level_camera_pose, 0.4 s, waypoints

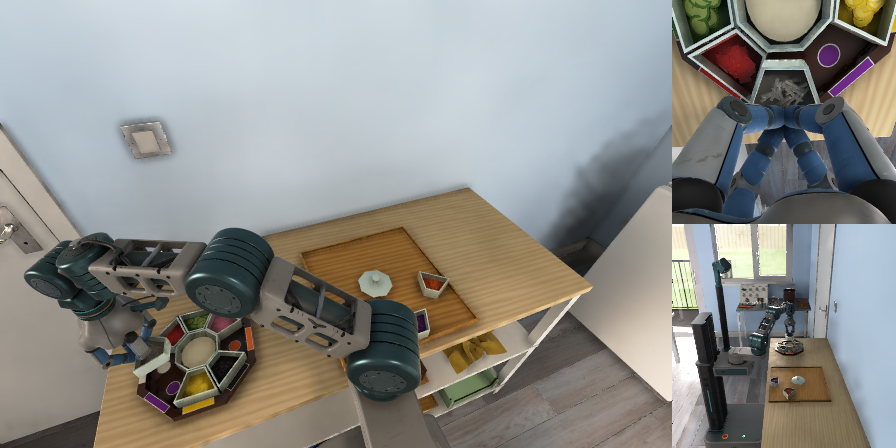R -425 628 317, 0 100 0, -47 0 -88, 2, tips 0 -10 156, 10 0 156, 0 11 156, -11 0 156. Base. Camera 723, 0 65 76, 100 0 0
R394657329500600500453500412002t500500500i500500500m500500500r500500500 B500500500

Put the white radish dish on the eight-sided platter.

R393657329499600500456500410000t500525482i460500465m500460465r539500466
